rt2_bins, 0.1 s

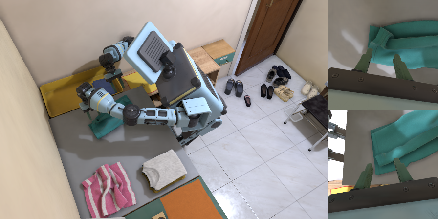R 436 -159 460, -23 60 -77, 93 36 0, 50. L 622 16 448, -7 20 -98, -93 -36 -1, 50. Base. Camera 500 1001 1754, -19 -57 -80, -96 27 4

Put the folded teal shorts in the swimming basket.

0 128 129 128 128 128 128 115 127 129 129 126 128 128 132 128 128 128
